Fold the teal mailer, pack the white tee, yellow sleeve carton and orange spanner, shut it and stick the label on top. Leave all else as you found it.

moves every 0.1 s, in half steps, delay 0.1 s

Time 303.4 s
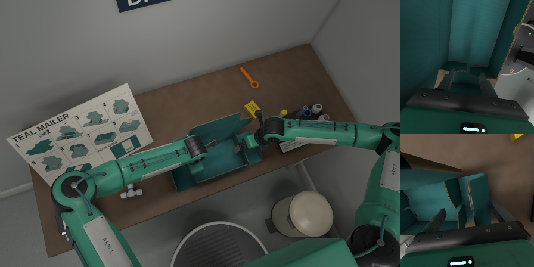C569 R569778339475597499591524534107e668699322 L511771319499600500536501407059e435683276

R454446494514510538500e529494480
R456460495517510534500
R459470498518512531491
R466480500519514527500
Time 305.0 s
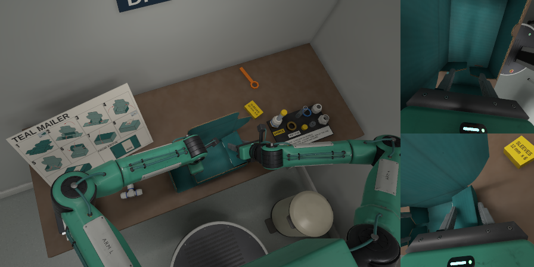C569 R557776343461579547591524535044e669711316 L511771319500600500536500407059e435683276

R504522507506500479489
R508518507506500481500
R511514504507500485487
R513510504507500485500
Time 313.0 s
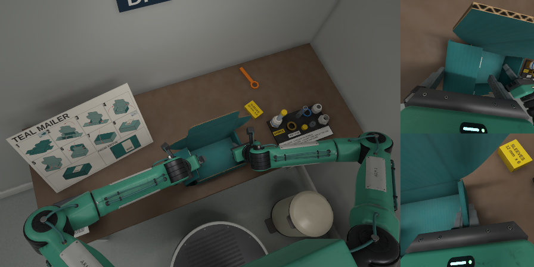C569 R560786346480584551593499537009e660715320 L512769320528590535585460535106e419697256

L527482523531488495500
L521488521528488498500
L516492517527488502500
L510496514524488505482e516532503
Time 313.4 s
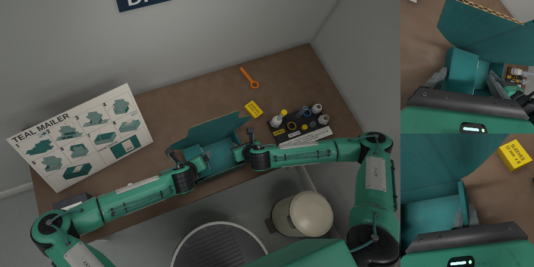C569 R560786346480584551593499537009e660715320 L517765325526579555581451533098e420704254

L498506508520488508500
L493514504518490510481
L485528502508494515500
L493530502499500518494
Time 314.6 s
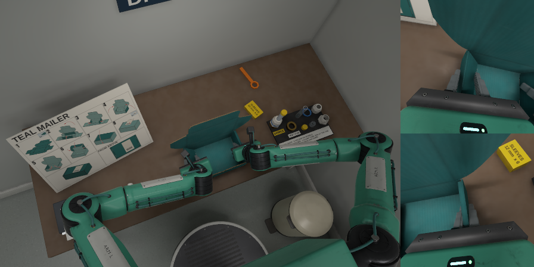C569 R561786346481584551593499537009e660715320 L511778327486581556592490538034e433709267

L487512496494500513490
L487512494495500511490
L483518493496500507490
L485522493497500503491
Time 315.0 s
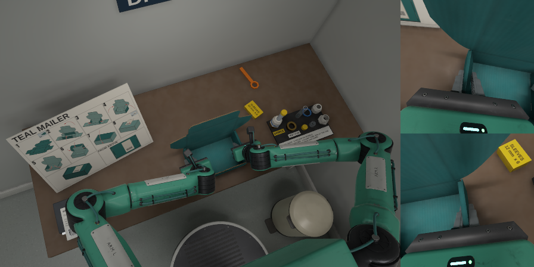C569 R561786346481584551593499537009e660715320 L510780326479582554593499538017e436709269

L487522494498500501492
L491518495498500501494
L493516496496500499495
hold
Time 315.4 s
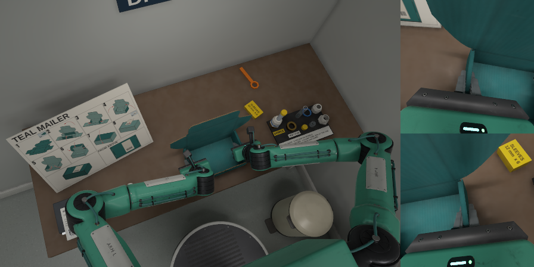C569 R561786346480584551593499537009e660715320 L509781326478581554593500537008e436710268

hold
hold
hold
hold
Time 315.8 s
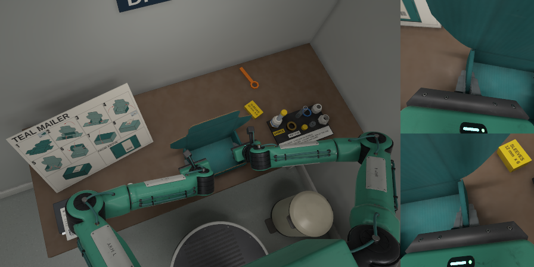C569 R561786346480584551593499537009e660715320 L509781326478581554593500537008e436710268

L491522495493498508507e513498512
L489528495490498518500
L487534494487498523500
L485538493487498523507
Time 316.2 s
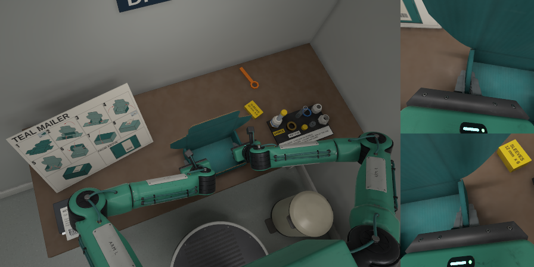C569 R561786346481584551593499537009e660715320 L508781326475581552593505537011e437709270

L485544493490498518507
L487544494491498514507
L487542494
L489542495495496509507
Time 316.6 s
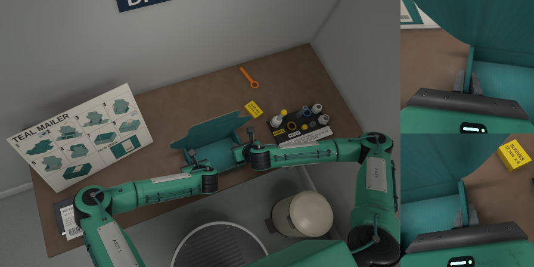C569 R561786346480584551593499537009e660715320 L508784325470582550592512536015e440709272

hold
L489536496500498508507
hold
hold
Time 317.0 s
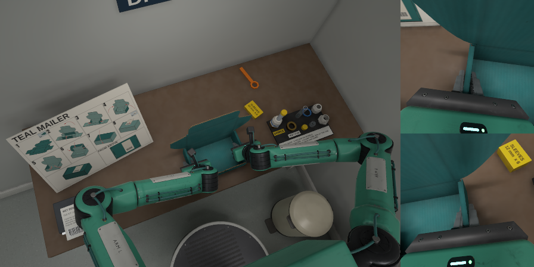C569 R561786346480584551593499537009e660715320 L508785325470583548592512536016e440710272

hold
hold
R494508498507500504512 L490530499501498509510
R497500503 L491516503506498500505
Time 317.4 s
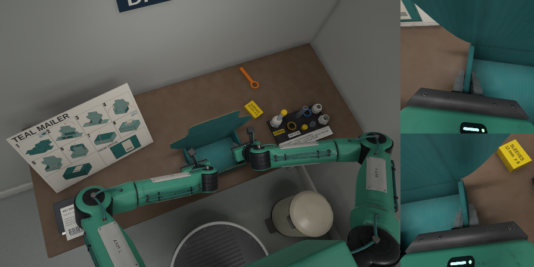C569 R561786346480584551593499537011e660715320 L508785325470583547592512536025e440710272

R502486507506500506512e509490499 L495494509512498489507e483496488
R505462506503500503500 L497466510513498485500e472482487
R507434498498500499500 L501434502507500485507e472470489
R510406482493498496500 L507402485497500489500e472452496
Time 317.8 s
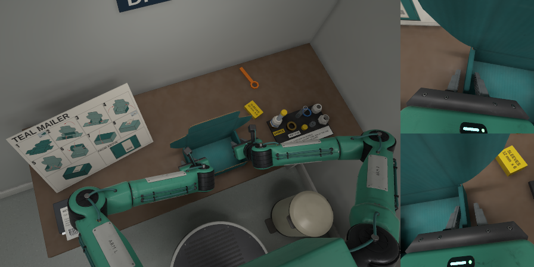C569 R561781348479583551593500537033e661713321 L508781327477584550593503537034e437709270

R514394475489494495505 L501392471490500493503e470442497
R521426487490474493500 L459420462485504493500e445444468
R528466504490454493500 L412460459481508494503e415456430
R533490514492442493500 L384496454479510494500e405462406
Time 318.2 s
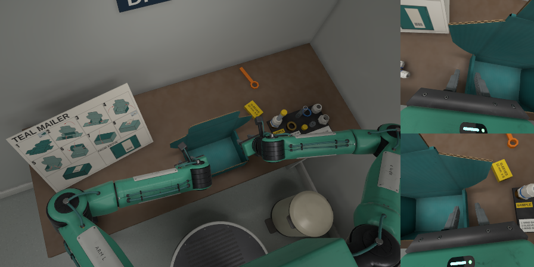C569 R565765345477588543588499548038e666702322 L504763321484589543594500535040e429698267

R533492514492440493505 L381518451479512494503e412470398
R533492516492442493500 L384530450479512494500e425480396
R530494518494442492503 L383534452479512494500e437484397
R527496521497440491500 L382530454479510494500e446478402
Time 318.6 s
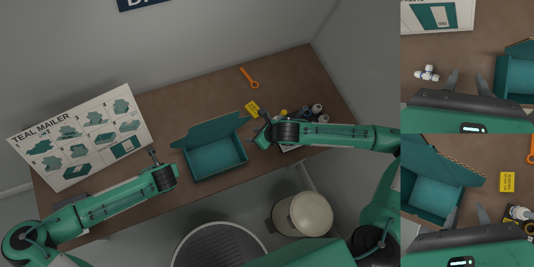C569 R572763348467591525561500580046e677692317 L479767311491595530596500527043e411692247

R525498522497440489500 L382528454483508495500e457480407
R522498523499440489500 L392542456488506498500e468492419
R520500523499440489505 L409558462e481508438
R518502524499440489500 L446544477e492510466
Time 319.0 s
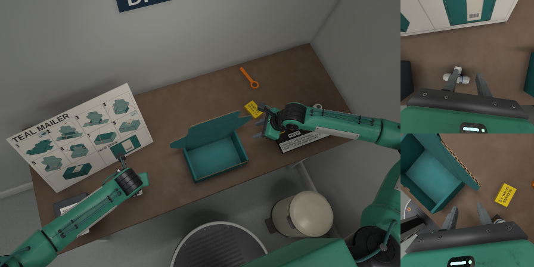C569 R577763353467594509522499598051e679687316 L456775302495598520598500522043e402688227

R515502527500440487500 L480518490500500500500
R515502527502440488500
R512500529503440490505
R510498528505442491500
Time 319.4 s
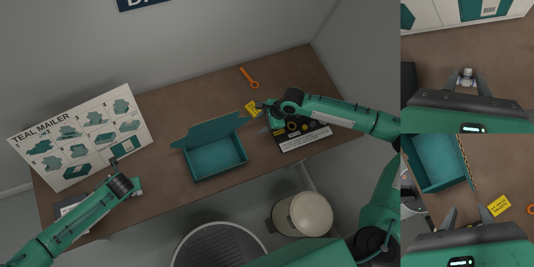C569 R580763359474596495479499598056e674686320 L451779300496598520598500521043e400689222

R506498529505442489500
R503498530507442490500
R501500530507440490505
R501502530509440490500
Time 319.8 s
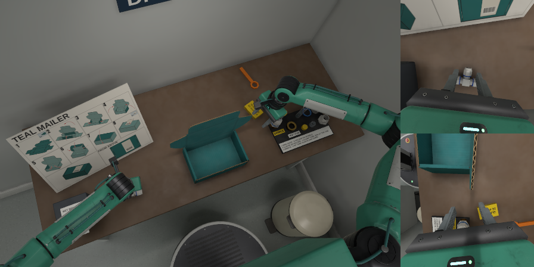C569 R581763366484598489441499581061e668687324 L451779300495598520598500522043e400689222

R501502532509442492500 L501498498
R503502532511442493500e464498520
R501504530510442495503e469494518
R502508528511442497500e475500513
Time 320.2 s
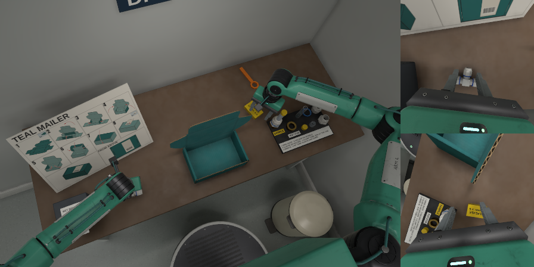C569 R581764373494599491413499549064e661687329 L451779301495598520598500522043e400689222

R502510528511442497500e478502512
R501512530513440498500e481504509
R502514528513440498500e483504507
R502516528513442500500e488504505
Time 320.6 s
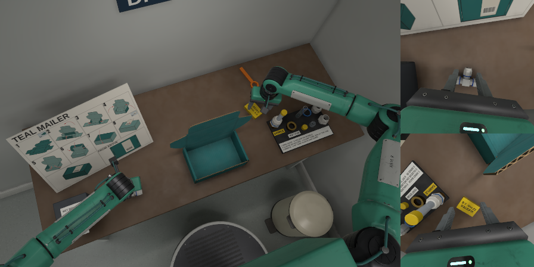C569 R581766379499600497400499508064e657686331 L451779300495598520598500522043e400689222

R504524526513442500503e488510505
R503532524512442502500e488514505
R504540520511442504500
R504546520511442505500
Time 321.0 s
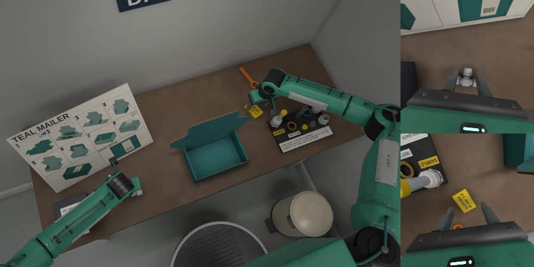C569 R582772385498600504406500467067e655688331 L451779300495598520598500522043e400689222

R505546518511446505500
R505530512508464502500
hold
hold
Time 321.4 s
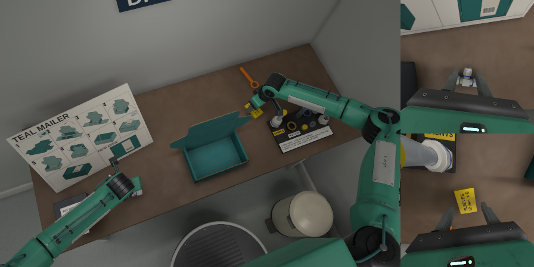C569 R583780388494599508421500439067e655692331 L452779301495598520598500522043e400689222

hold
L502520501500498500500
L505538506
L503542503
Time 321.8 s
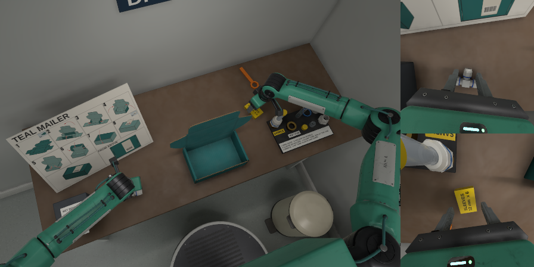C569 R583780388494599508421500439067e655692331 L452782301495598520597500523043e401690222

L502532501
L501518496
hold
hold
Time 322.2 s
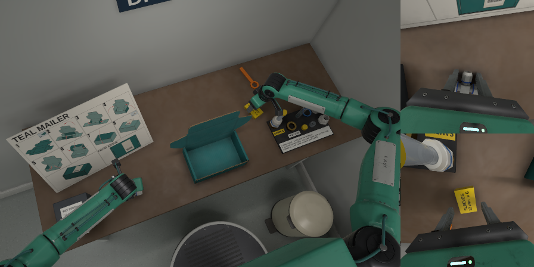C569 R583780388494599508421500439067e655692331 L452787301495598520597500522043e402694224

L500498500500500500493
hold
L500498500500500500493
L501498498
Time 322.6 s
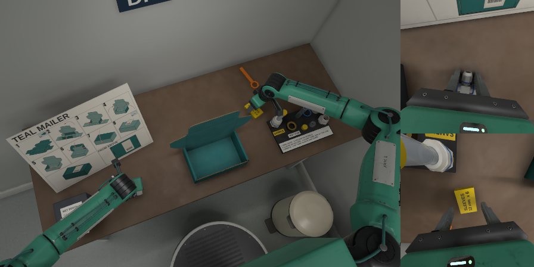C569 R583780388494599508421500439067e655692331 L452787301495598520597500522028e402694224

L501498498500500500493
hold
L501498498500500500493
hold
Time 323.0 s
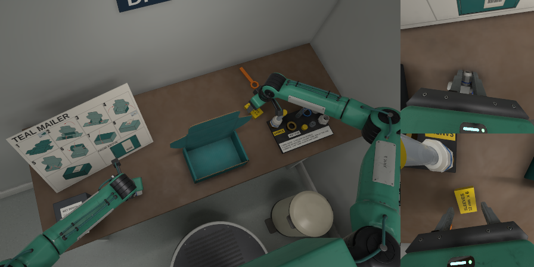C569 R583780388494599508421500439067e655692331 L452787301495598520597500522024e402694224

L501494498
L501476498
L501458498e496474501
L501446498e496474499
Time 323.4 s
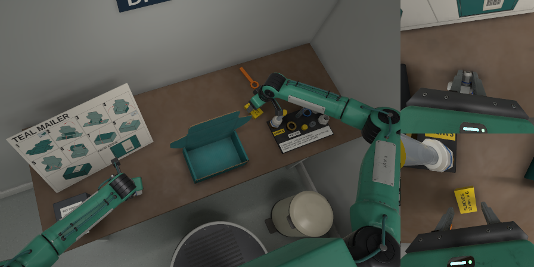C569 R583780388494599508421500439067e655692331 L452784302495598520597500522023e402693224

L501448498e495480494
L501466498e497486497
hold
hold
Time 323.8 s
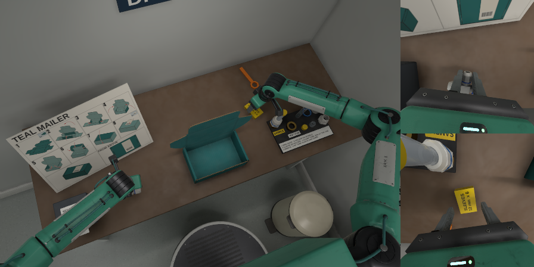C569 R583780388494599508421500439067e655692331 L452776301495598520597500522023e400688222

hold
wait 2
L503498497
hold
hold
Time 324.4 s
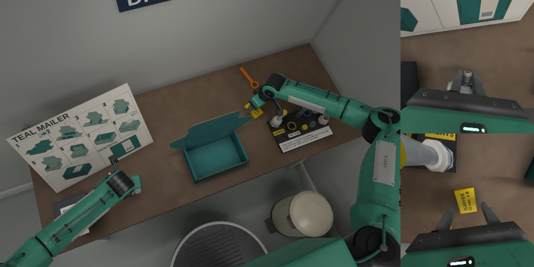C569 R583780388494599508421500439067e655692331 L452776301495598520597500522023e400688222

hold
L545482516500498500500
L589464536500496500500
L614454545500494500500e541506605
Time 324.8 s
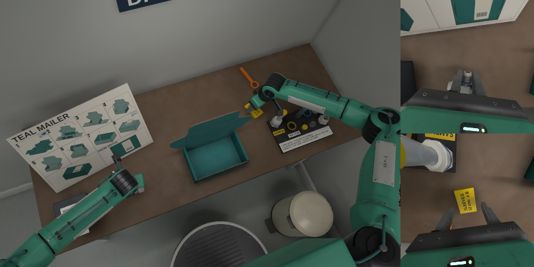C569 R583779388494599508421500439067e655692331 L458774303495598520597500523023e401688225

L616454546500494500500e546502604
L614456543500494500500e552498604
L613458541500494500500e561502602
L614464539500494500500e568500600
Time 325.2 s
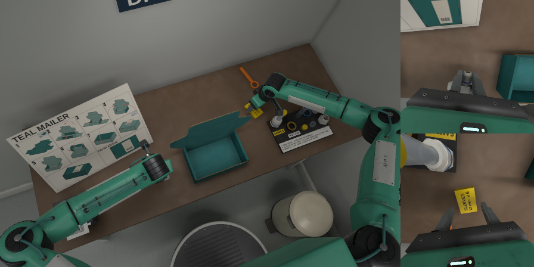C569 R583780388494599508421500439067e655692331 L481765313494598519596500528023e410689246

L615468541502494501500e575504596
L617476540502494499500e585506593
L620484539501494498500e594508589
L620492537500496500500e598512582
